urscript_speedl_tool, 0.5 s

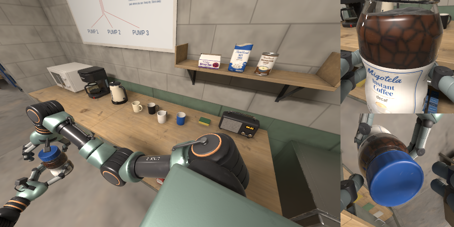R -533 441 296, -46 88 -9, -68 -41 -61, 82, tips 0 -50 146, 12 49 147, -12 49 147. L -547 537 292, 7 11 99, 99 12 -8, 65, tips 0 41 145, 12 -41 146, -12 -41 146. Camera 699, 0 60 80, 100 0 0

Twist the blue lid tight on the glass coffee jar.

speedl(in_tool([-0.001, 0.000, 0.000, 0.19, 0.23, -1.38]), a=5) # right
rq_move(89) # right
set_thumb([0.000, 0.000, 0.000]) # right
set_index([0.000, 0.000, 0.000]) # right
set_middle([0.000, 0.000, 0.000]) # right
speedl(in_tool([0.000, 0.000, 0.000, 0.00, 0.00, 0.00]), a=5) # left
rq_move(155) # left
set_thumb([0.000, 0.000, 0.000]) # left
set_index([0.000, 0.000, 0.000]) # left
set_middle([0.000, 0.000, 0.000]) # left
